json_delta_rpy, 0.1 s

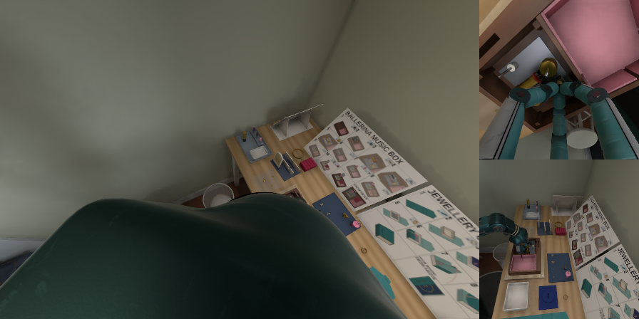R 312 -110 828, 1 0 -100, -97 24 -1, 3, tips 0 -10 153, 9 5 152, -8 5 152. Base. Camera 87 29 1607, 43 22 -88, 45 -89 0

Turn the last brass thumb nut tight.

{"arm": {"position": {"x": 0.0, "y": -0.1, "z": 0.7}, "rotation": {"roll": 0.1, "pitch": 0.0, "yaw": 4.9}, "grip": 0.03}}
